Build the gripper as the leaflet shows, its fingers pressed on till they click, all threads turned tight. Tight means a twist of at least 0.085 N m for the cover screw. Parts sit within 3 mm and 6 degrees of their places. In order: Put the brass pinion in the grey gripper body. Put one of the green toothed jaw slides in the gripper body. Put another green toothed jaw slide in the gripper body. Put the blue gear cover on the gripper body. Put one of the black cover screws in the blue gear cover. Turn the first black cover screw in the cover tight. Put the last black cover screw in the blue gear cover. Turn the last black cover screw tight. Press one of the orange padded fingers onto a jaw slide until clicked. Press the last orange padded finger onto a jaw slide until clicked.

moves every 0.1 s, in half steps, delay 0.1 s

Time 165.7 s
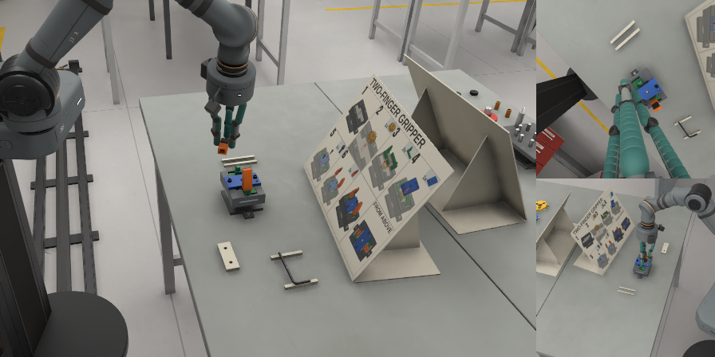C536 R482662517491597524584494554024e438561488

R491546539507462491500
R497554516504484496500
R500558504502496498500
R500560500
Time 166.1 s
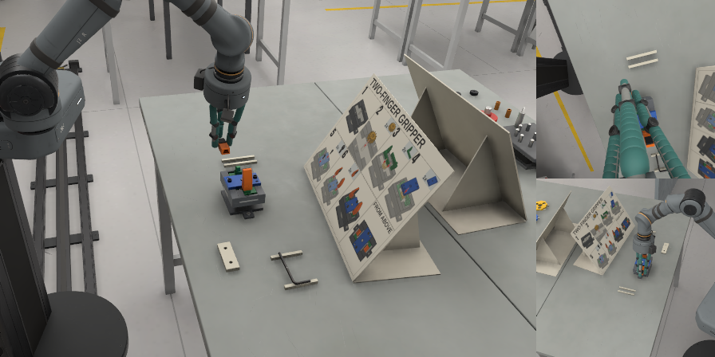C536 R480672525490596526567487573024e442566491

R500560498
R502558498
R502556498
R504544494
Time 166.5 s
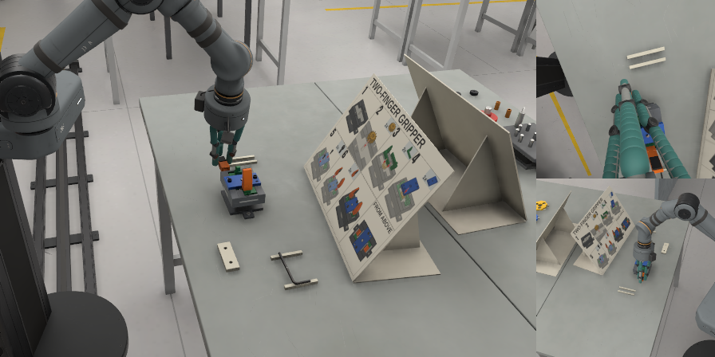C536 R480685525490596526567487573024e447573492

R503528488
R507512481500500498500
R507500481498500498500
R505486490490500497500
